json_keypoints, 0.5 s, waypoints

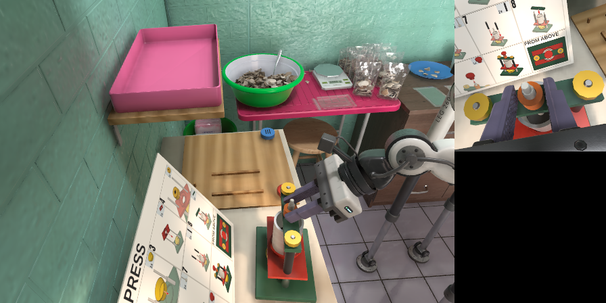R 733 106 205, 72 -23 -66, -31 -95 -1, 30. Base. Camera 919 444 678, -15 -74 -65, -97 23 -5
{"arm": {"points": [646.6, 133.4, 283.7, 740.5, 129.7, 204.9, 724.9, 82.1, 204.4]}, "base": [0.0, 0.0, 0.000]}

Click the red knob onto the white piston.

{"arm": {"points": [628.7, 144.0, 289.0, 722.5, 137.3, 209.4, 701.8, 85.3, 209.1]}, "base": [0.2, 0.2, 0.000]}
